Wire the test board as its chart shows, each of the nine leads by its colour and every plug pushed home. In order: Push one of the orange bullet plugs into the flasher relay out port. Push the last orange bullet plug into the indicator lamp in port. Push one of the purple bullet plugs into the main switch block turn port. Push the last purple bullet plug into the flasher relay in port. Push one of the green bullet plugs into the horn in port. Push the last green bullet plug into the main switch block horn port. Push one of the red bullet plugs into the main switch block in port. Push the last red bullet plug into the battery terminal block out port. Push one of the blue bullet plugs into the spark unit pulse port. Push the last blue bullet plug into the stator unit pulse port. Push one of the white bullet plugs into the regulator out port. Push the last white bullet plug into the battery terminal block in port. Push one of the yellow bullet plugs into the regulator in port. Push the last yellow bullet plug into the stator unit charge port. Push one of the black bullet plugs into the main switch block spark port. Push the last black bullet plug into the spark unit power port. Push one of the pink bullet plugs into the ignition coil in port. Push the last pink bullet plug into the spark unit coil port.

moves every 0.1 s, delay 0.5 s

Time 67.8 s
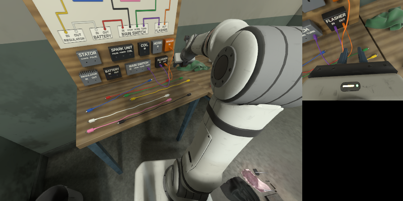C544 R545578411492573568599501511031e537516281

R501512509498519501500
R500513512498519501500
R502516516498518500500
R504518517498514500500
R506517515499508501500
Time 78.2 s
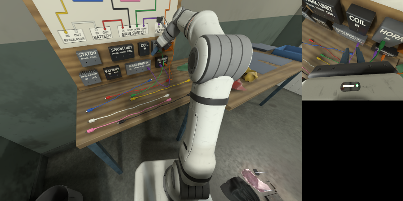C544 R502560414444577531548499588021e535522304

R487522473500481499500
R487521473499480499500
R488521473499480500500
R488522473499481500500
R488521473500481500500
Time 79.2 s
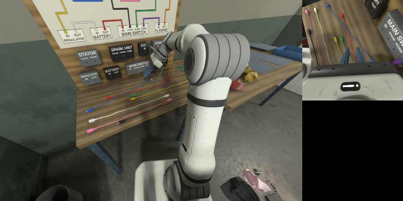C544 R488583387439578488480500598021e532522302

R486517488
R492509494500499500500
hold
hold
hold
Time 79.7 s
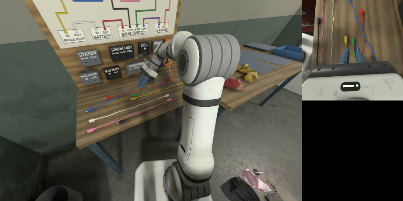C544 R481595373446579470451500587021e529522303

R494507499500501500500
R488514498500502500500
R486517497500503500500
R488515497
R491512497500501500500
R495510498
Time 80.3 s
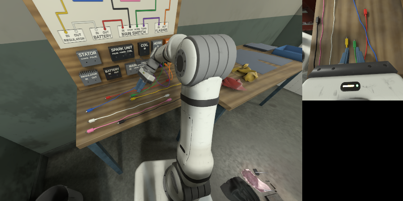C544 R477599371446579469450500587021e527522303

R498506499
hold
hold
R499503499500500500479
hold
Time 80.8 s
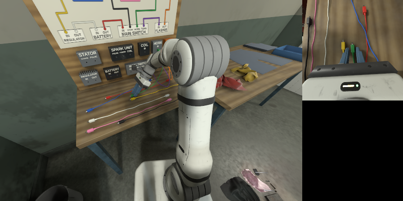C544 R472606370446579471453500588021e525523304

hold
hold
hold
hold
R501498502500501500500
R505488505500502500500
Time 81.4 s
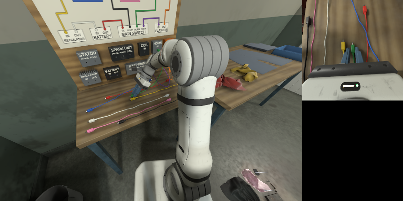C544 R472606370445579471453500588012e525523305

R509479509500506500500
R512477514500512500500
R510483517500517500500
R508490517500519500500
R507494516501520500500
R507496516501520501500
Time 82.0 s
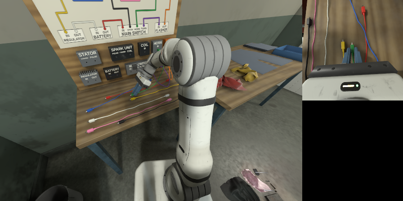C544 R473603371445579472454500589011e526523304

R507496517500521501500
R507496517500521500500
R507497517500520500500
R507496516501520500500
R508496517501520500500
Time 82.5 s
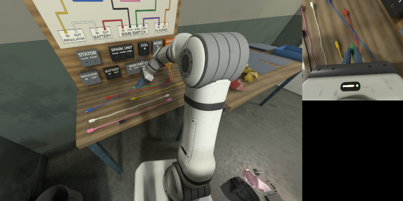C544 R477597379439579490484500599011e529521299

R508496516500520500500
R508496517500520500500
R508496516501520500500
R508496516501520500500
R509496516500520500500
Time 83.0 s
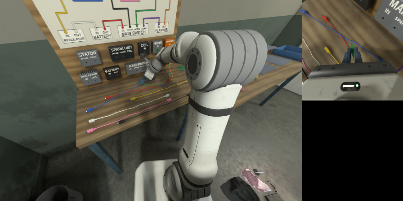C544 R481595388439578513521500598011e531519294

R509495516500520501500
R509495516501520500500
R509496516501520500500
R509497517500520500500
R506497520500519501500
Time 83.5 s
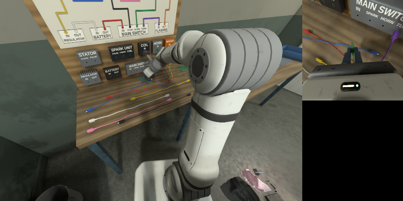C544 R485593397447578534554500584011e531518290

R501498526500517500500
R497500527500513500500
R494501525500508500500
R494501517
hold
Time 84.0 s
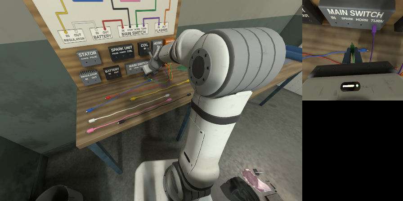C544 R490591405462578550580500560011e531517289

hold
R500499500
hold
R500500500
hold
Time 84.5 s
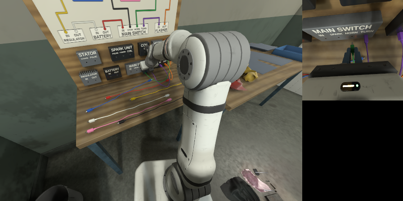C544 R488592416470578556588500547011e527520297

R499499502
R497499507
R496499510
R496499510
R496498508501501500500
R496499508
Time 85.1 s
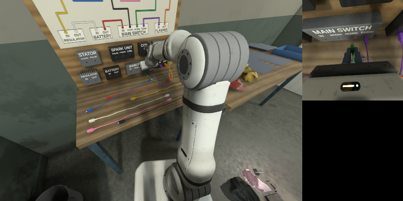C544 R488591417470578556588500547011e527520297

R496499508501500501500
R496501510
R495501511502500501500
R494501513
R497501508
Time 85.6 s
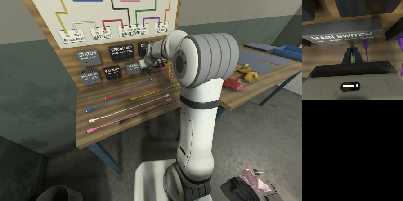C544 R486591421471577556589500546011e526522301

R499501504501500500500
R500500501
hold
hold
R502501501
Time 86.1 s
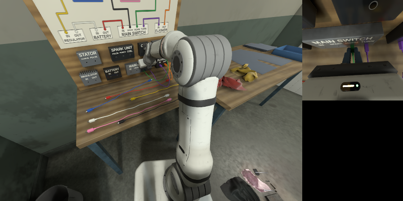C544 R485591423470578556588501547011e525523304

R503501500
hold
R503501500500501499500
hold
hold
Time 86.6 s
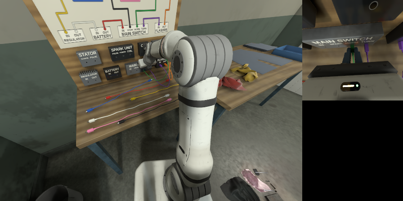C544 R485591423470577556588500547011e525522303

R499502505503501501500
R496502508505501503500
R496502509505501503500
hold
R497501506501500500500
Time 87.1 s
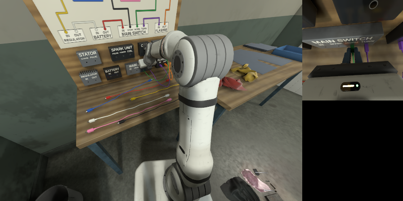C544 R485591423470577556588500547011e526522303

R499501504498500498510
R499501503499500499509
hold
hold
R500498499500500500500
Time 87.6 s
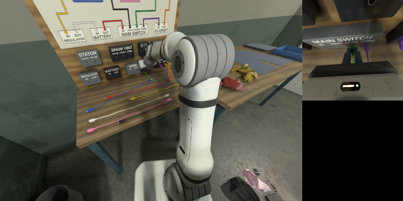C544 R485591423469574559589500546011e526522303

R503492491500499500500
R504485483500497500500
R499480476500491500500
R490480473500485500500
R483482474500481500500
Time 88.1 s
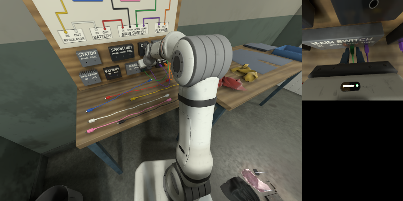C544 R485591424470576558589500546020e525522303

R480484476499480499500
R479486478499480499500
R479487478499480500500
R479488477500480500500
R479491478500480500500
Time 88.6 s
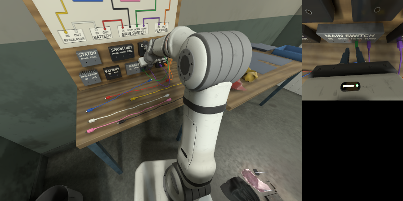C544 R484584415463576554582500557020e528520295

R479494478499480500500
R480497478499480499500
R480501478499480499500
R480503478500479500500
R480507479500479500500
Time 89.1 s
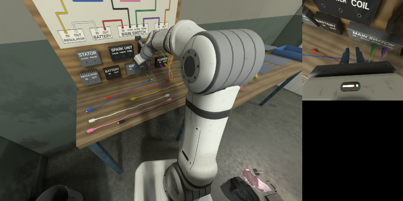C544 R473577403448577537558500582020e528519292

R481510479500480500500
R481513479499480499500
R481515479499480499500
R481518479500480499500
R481518479500480500500
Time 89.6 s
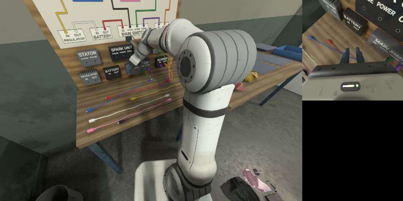C544 R463576391439577516525499597020e526519294

R481519479500480500500
R482519480500480500500
R480521479500482499500
R478522480500485499500
R480521484499490500500
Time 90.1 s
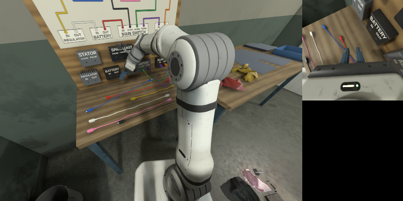C544 R453583380438578494489499599020e522521299

R485516489499495500500
R491509495
hold
hold
hold
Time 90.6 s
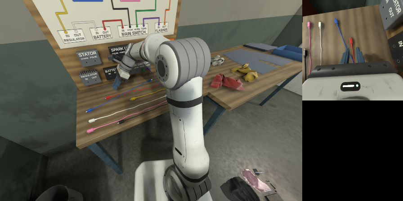C544 R443594370444579474457500590020e516525304

R496507498500499500500
R491515496500498500500
R489519495500497500500
R490516495
R493512497
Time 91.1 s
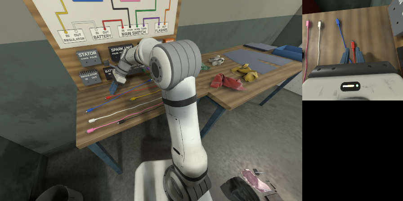C544 R438598367446579471453500588020e513526306

R496509498
R498505499
R499503499
hold
R499503499500499500480
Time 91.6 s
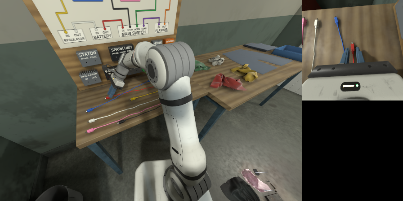C544 R435604365446579469451500587020e511527308

hold
R499503499500500500500
hold
hold
hold
R495498499
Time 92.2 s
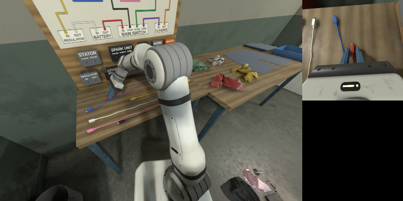C544 R434606365447579469450500587012e510528308

R490489496
R484481492500504500500
R478478489500512500500
R473481487500517500500
R472485486500519501500
R473487487500520501500
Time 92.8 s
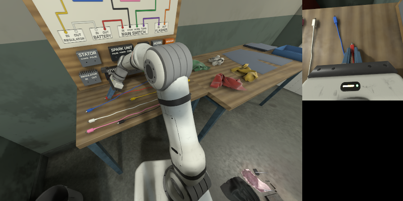C544 R433606364446579469450500587011e510528308

R474488488500520500500
R474486487500519500500
R472483486501519501500
R471474486501517502500
R472462487500511503500
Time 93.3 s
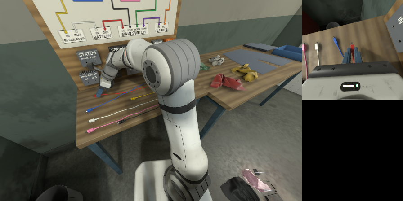C544 R420597358440579483473500596011e510524299

R473453489500505503500
R475449489500502504500
R476449489500501504500
R477448490500500505500
R476449490500499504500
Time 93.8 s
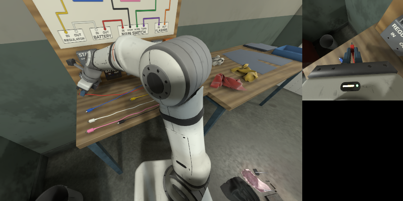C544 R406587352437578504505499600011e510521289

R476449490500500504500
R476450490500500504500
R477450490501500505500
R481458492
R486469494500500503500
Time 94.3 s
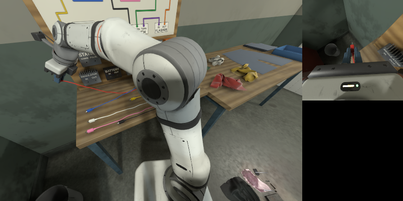C544 R392558345432573505508500600011e506521287

R491482496
R496492498
hold
hold
hold
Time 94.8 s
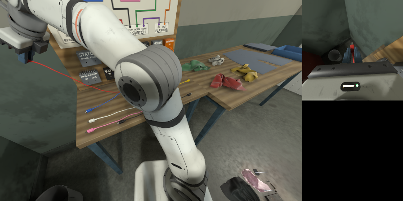C544 R382537341428570506508500600011e499524289

hold
hold
R497489499500500502500
R494478498500500503500
R494473498501501504500
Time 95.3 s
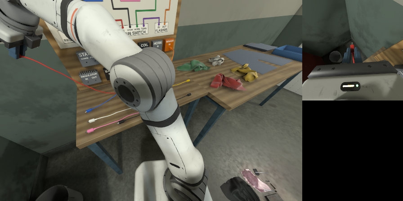C544 R381534340427568506508500600011e497526290

R497476500501502503500
R512484505500507503500
R526494511500512501500
R540499515500516500500
R545501518500518500500
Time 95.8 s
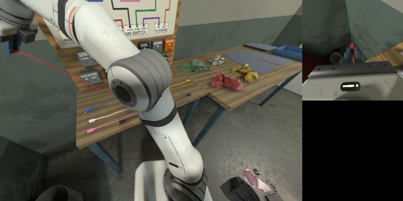C544 R379528340426567506508500600011e495527291

R548503520500519500500
R550502519500519499500
R549503519500520499500
R549502519500520499500
R549502519500520499500
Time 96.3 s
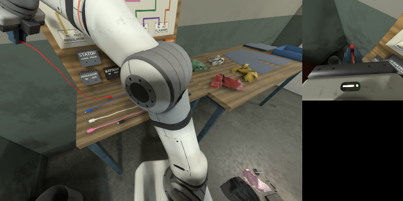C544 R390523345426564520526500597011e503522287

R549502519499519499500
R550503519499519499500
R550504520500520499500
R550509521500519499500
R549515522499518499500
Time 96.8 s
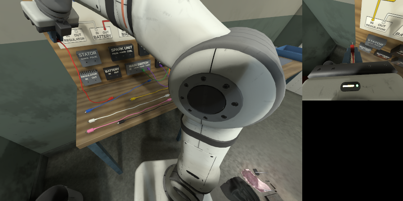C544 R418524356439564546560500580011e523516275

R545524524498515498500
R538533525498511498500
R529541525497506498500
R523545523497503498500
R518548523497502498500
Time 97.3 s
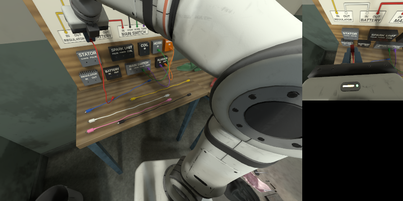C544 R441527365455565561581501559011e532515269

R517549522497501498500
R516548522496500498500
R516548522496500498500
R516549523497500498500
R517548522497500498500
